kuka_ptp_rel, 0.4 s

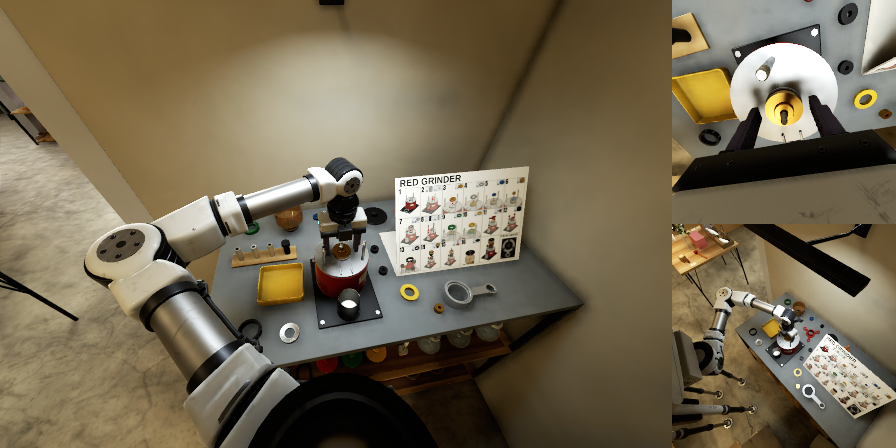R joints -61 96 86 117 82 90 110, 670 17 142, -1 0 -100, 24 -97 0, 67. Torso joints 636. Base. Head 4 44. Camera 252 5 632, 72 5 -69, 6 -100 0

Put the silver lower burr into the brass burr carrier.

PTP_REL {A1 -0.11, A2 2.02, A3 -3.17, A4 -0.61, A5 -3.22, A6 1.95, A7 0.22}
